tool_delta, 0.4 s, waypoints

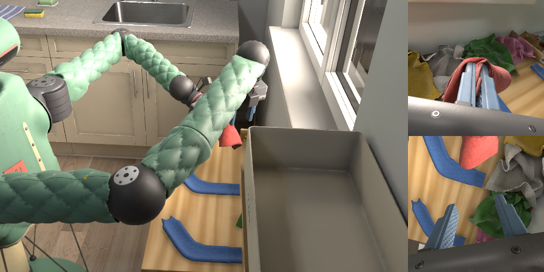R 124 651 1054, -7 99 13, 90 0 45, 50. L 91 745 1168, 73 30 -62, -64 0 -76, 4. Camera 933, 1 56 83, 100 -3 0

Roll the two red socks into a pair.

R500500500500497503500 L505491497501500436496
